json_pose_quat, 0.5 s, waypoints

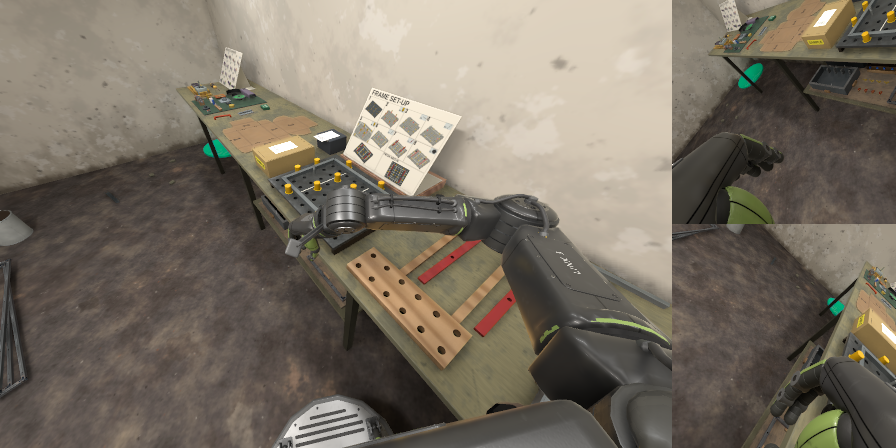R 455 0 946, 1 2 -100, 80 60 2, 24, tips 15 28 124, 24 66 125, 6 67 125, -10 40 66, -21 39 59. L 303 431 1178, 0 0 -100, -100 0 0, 96, tips 15 12 123, 21 -106 124, 4 -106 125, -13 -107 122, -28 -104 102. Base. Head -10 45. Camera 102 -11 1390, 70 -13 -71, -18 -98 0
{"right": {"position": [0.455, 0.000, 0.946], "rotation": [0.001, 0.449, 0.893, 0.011], "gripper": 0.024, "thumb": [0.015, 0.028, 0.124], "index": [0.024, 0.066, 0.125], "middle": [0.006, 0.067, 0.125], "ring": [-0.010, 0.040, 0.066], "little": [-0.021, 0.039, 0.059]}, "left": {"position": [0.303, 0.431, 1.178], "rotation": [0.001, 0.707, -0.707, 0.000], "gripper": 0.096, "thumb": [0.015, 0.012, 0.123], "index": [0.021, -0.106, 0.124], "middle": [0.004, -0.106, 0.125], "ring": [-0.013, -0.107, 0.122], "little": [-0.028, -0.104, 0.102]}, "base": [0.000, 0.000, 0.000], "head": [-0.176, 0.784]}

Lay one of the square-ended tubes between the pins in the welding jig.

{"right": {"position": [0.446, -0.204, 0.937], "rotation": [0.017, 0.611, 0.791, 0.026], "gripper": 0.025, "thumb": [0.015, 0.026, 0.124], "index": [0.024, 0.067, 0.126], "middle": [0.006, 0.066, 0.125], "little": [-0.021, 0.039, 0.060]}, "left": {"position": [0.302, 0.431, 1.178], "rotation": [0.000, 0.707, -0.707, 0.000]}, "head": [-0.175, 0.784]}
